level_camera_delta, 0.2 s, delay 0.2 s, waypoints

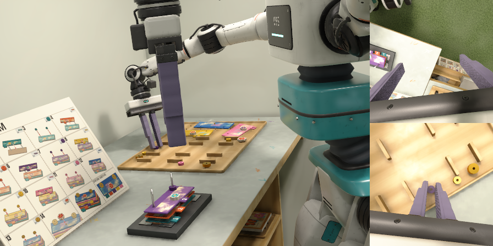R -151 443 1571, 18 93 -33, -87 0 -48, 17. L -37 172 704, 0 100 0, 8 0 -100, 128. Base. Camera 462, -3 23 97, 99 11 0

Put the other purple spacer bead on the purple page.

R500470470500500500495 L500500501 B500500500
